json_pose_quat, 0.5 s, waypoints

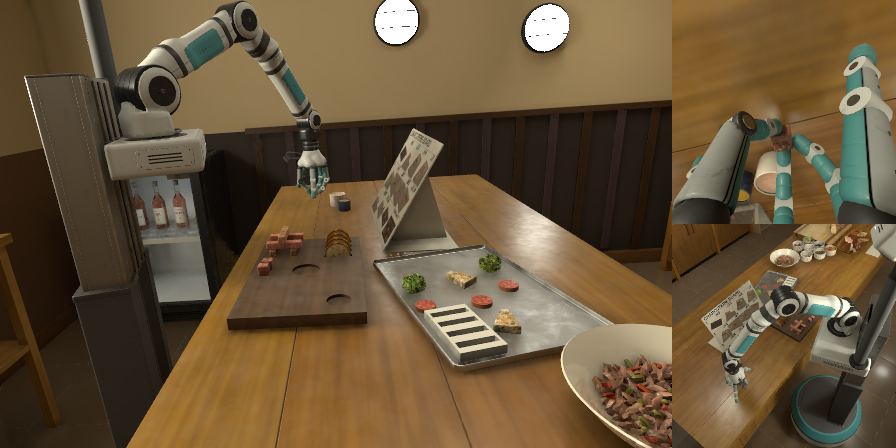R 522 372 53, 0 1 -100, 100 7 0, 20, tips 0 -17 146, 100 -32 140, 11 14 145, -12 16 146, -99 -32 140. Base. Camera 210 -1129 402, 24 92 -30, 96 -27 -7
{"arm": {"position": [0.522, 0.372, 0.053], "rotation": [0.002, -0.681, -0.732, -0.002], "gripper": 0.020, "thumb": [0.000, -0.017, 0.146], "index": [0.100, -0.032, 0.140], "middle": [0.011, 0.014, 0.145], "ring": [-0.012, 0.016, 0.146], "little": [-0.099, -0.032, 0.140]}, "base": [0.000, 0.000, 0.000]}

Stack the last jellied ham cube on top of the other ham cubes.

{"arm": {"position": [0.504, 0.286, 0.116], "rotation": [0.002, -0.681, -0.732, -0.001], "gripper": 0.005, "thumb": [0.000, -0.011, 0.143], "index": [0.100, -0.033, 0.140], "middle": [0.007, 0.012, 0.143], "ring": [-0.006, 0.009, 0.142], "little": [-0.090, -0.029, 0.145]}}
